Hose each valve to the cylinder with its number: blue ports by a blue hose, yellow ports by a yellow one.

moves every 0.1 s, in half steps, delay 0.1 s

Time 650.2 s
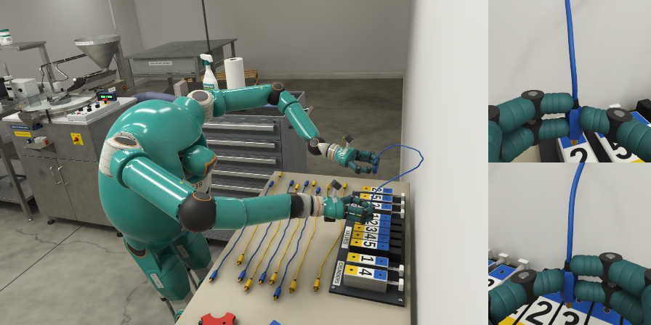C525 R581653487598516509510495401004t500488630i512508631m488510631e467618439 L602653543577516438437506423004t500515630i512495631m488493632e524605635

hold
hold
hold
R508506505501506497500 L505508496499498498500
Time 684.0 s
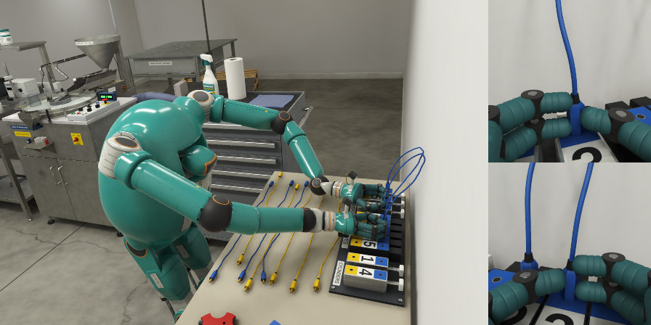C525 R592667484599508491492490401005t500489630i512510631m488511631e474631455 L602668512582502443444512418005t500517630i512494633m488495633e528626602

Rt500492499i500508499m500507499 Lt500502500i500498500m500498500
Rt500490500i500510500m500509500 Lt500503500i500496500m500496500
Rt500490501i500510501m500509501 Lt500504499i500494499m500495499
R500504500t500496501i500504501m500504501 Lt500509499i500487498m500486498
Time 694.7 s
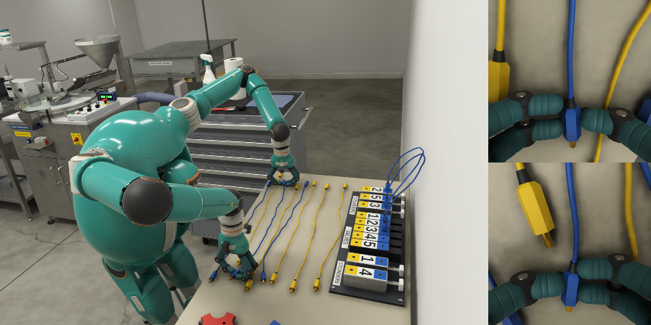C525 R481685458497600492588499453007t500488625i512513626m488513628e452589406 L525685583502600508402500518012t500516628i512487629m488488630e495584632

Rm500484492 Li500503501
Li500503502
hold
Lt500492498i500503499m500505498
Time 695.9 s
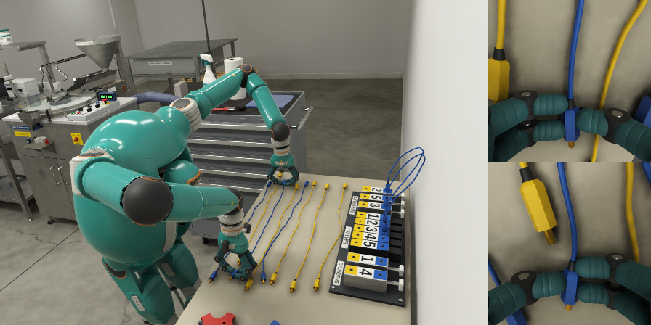C525 R480685458496600492588500453006t500489626i512512629m488512629e452589406 L525684583502600508402500518006t500513627i512491630m488490629e495583632

R503474507t500515491i500487493m500486493 L497472493t500484490i500514492m500515492
R504474509t500513492i500488494m500487494 L496474491t500485491i500513492m500514493
R506476511t500514492 L498478490
R506480511i500487493 L498480490
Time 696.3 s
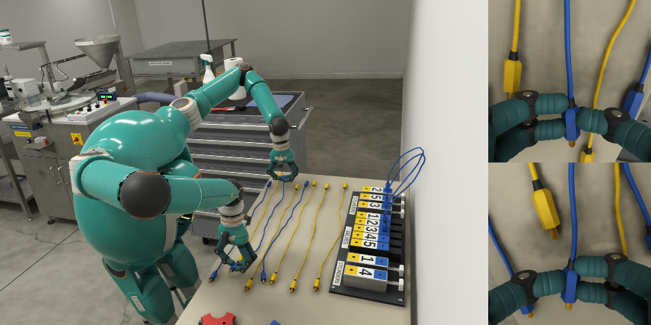C525 R481678460496600492588500453006t500488628i512511630m488512630e451585406 L524678581502600508402500518005t500513629i512491630m488490630e493582633

R503490507
L499498498
R500502500
L500502500
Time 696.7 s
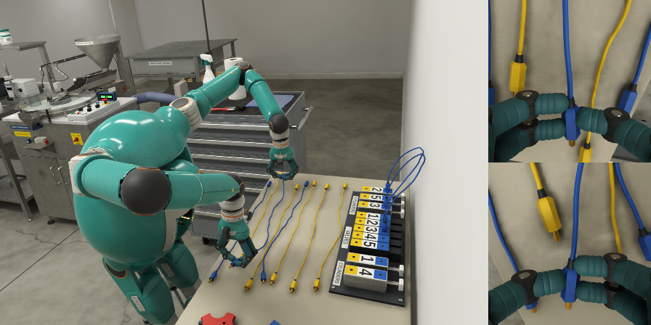C525 R482676461496600492588500453006t500488629i512511631m488512630e452584407 L524676580502600508402500518005t500513629i512491631m488490630e493581633

hold
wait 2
R499502498 L499504498
hold
L500502500
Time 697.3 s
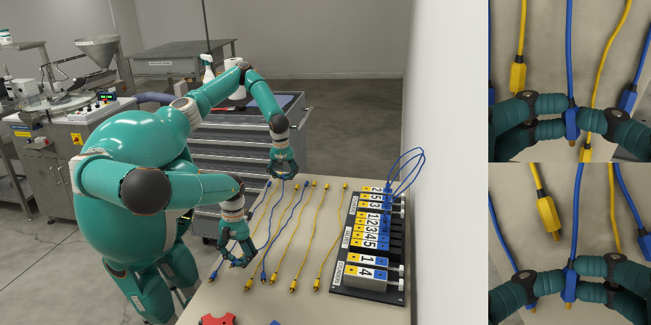C525 R482676461496600492588500453006t500488629i512511631m488512630e451584407 L524676580502600508402500518005t500513629i512491631m488490630e493581633

R500502500
hold
Rt500515490m500486493
hold
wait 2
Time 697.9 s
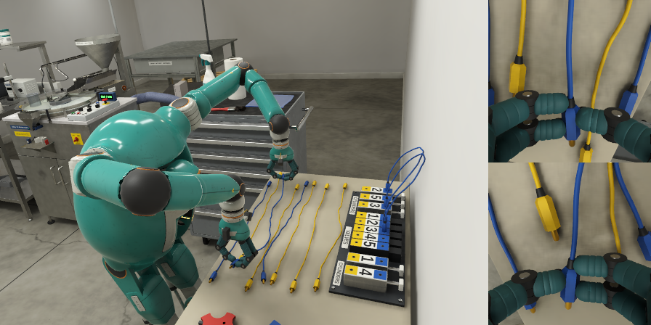C525 R482676461496600492588500453006t500488629i512511631m488512630e451584407 L524676580502600509402500518005t500513629i512491631m488490630e493581633

hold
hold
hold
hold
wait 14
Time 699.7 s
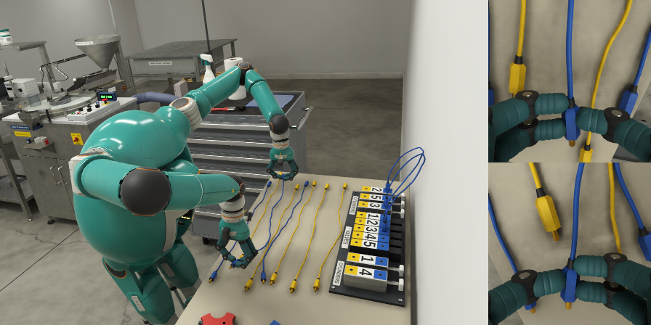C525 R482676461496600492588500453006t500488629i512511631m488512630e451584407 L524676580502600509402500518005t500513629i512491631m488490630e493581633

hold
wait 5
R509490495510504498500 L507492497493496498500
R522478490519508495500 L517482494483492496500
R537464480528514489500e447490460 L532468488472488489500
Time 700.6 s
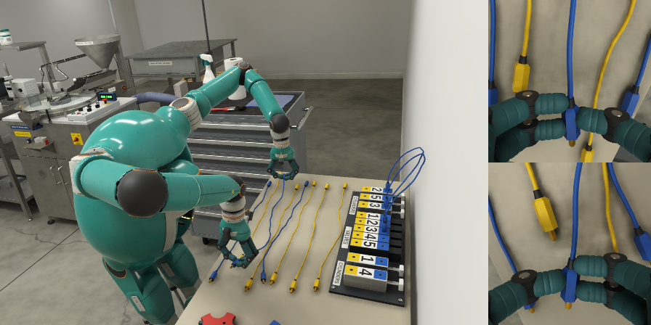C525 R483675460497600497587501451006t500488629i512511631m488512630e450584405 L526675580502600505401502516005t500513629i512491631m488490630e493581634

R550456473537518484500e434494454 L545460483463484486500
R564452465542522476500e424504452 L559454474456480486500
R567456462543522471500 L565454467454478485500
R570460459541522467500 L571456463453478483500
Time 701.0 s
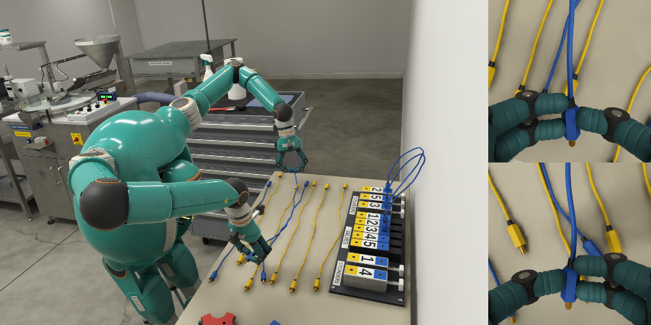C525 R495665455512596524580505440006t500488629i512511631m488512630e436583396 L536666574513597478401513501005t500513629i512491631m488490630e485580639

R572466458538520464500t500517488i500485491m500484491 L573462460453478483500t500483489i500515491m500515491
R574468459537522461500t500519486i500483489m500482489 L575466455451478484500t500481487i500516490m500517490
R574474459533522458500t500517488i500485491m500484491 L576472452451478484500t500480485i500518488m500518489
R576480457528524455500t500519486i500483489m500482489 L579476449451478484500t500479484i500519487m500519488
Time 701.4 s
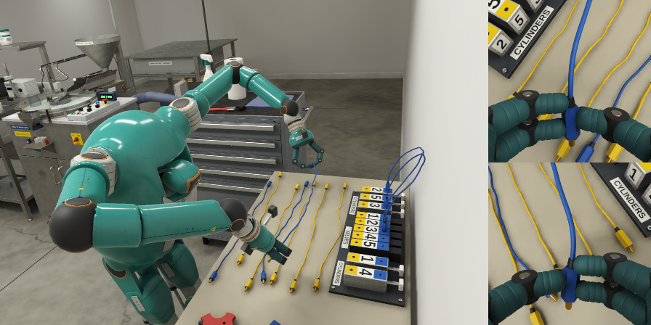C525 R512657447542579546570504429006t500489629i512511631m488512630e424589389 L552658563529581449405520478005t500513629i512491631m488490630e484581640

R576484459524524457500t500521484i500481487m500481488e486536492 L577480448453478483500
R569488461519524461500e496534495 L569488451460480485500
R559492469515522465500m500480488e501536497 L559494457465482487500
R554498473513522467500e507540502 L554498456468484489500
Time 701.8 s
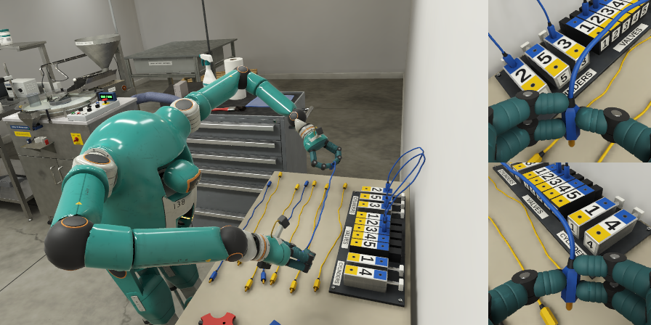C525 R529654439570553547557498418005t500489629i512511631m488512631e420597387 L568654551546557432412520457005t500513629i512491631m488490630e491586636

R557492470511524466500 L557494453467484487500
R559498469509526467500t500519486i500483488m500482489e529522510 L558498450465484487500t500480485i500518488m500518489
R566502482507528467500t500521484i500481487m500480488e556500519 L554506445466482489500t500478484i500519487m500520488
R574500498501532470500t500520485i500482488m500481488e581488534 L549504432468480489500
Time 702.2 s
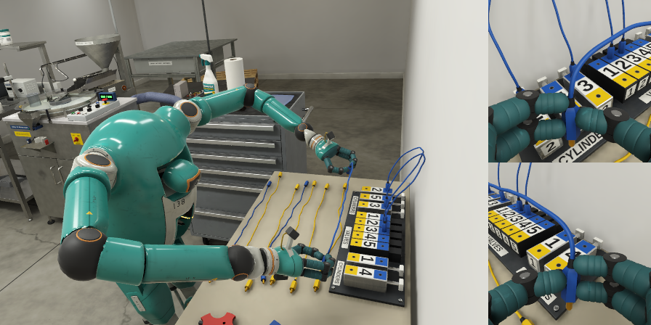C525 R540653433586533538542493410005t500489629i512511631m488512631e424605388 L579653542556538427418515445005t500513629i512491631m488490630e497604634

R575504517497536475500t500521484i500481487m500480488 L537504418474482488500t500479485i500518488m500519489
R570512544497534482500 L518512406484482491500m500519488e545538432
R567518565500528489500 L504516398491482493500t500478483i500520487m500520487e548518424
R565518572501524491500 L499516400493482492500e543524420
